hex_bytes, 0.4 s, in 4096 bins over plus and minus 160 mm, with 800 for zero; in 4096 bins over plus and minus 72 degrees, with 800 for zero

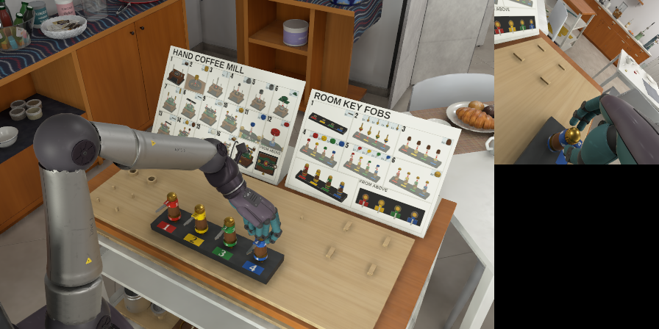R 19 840 815, 0 100 0, 91 0 -42, 29, tips 15 25 124, 24 69 125, 6 69 126, -10 41 65, -21 39 59. Base. Camera 1783, -1 61 79, 100 1 0

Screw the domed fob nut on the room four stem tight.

8038047FF7FF7FD684B1B800800800800800800800800800800800800800800800800800800
